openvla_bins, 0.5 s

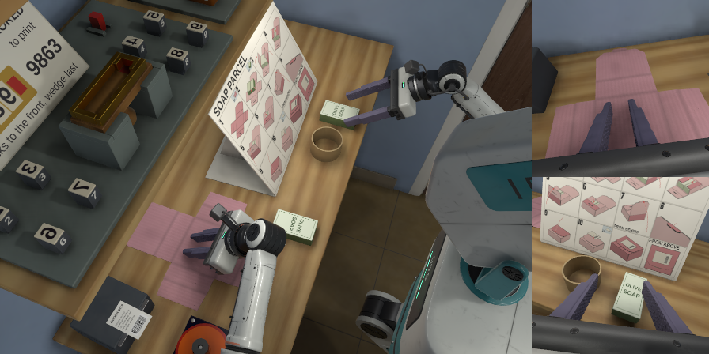R 224 -181 1188, -81 20 56, 15 -85 51, 80. L -168 159 1041, -65 17 74, 36 -79 50, 30. Base. Camera 980, -1 -55 -84

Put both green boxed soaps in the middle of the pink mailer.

125 115 148 116 168 152 159 132 134 132 128 128 128 59 128 128 128
